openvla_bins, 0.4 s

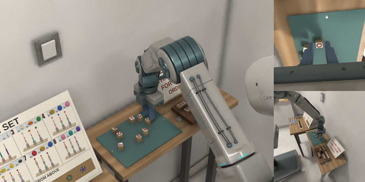R 44 85 1465, 4 77 64, 63 48 -61, 24. Base. Camera 1056, -3 -76 -64

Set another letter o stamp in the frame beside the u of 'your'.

128 136 136 128 128 128 55 128 128 128
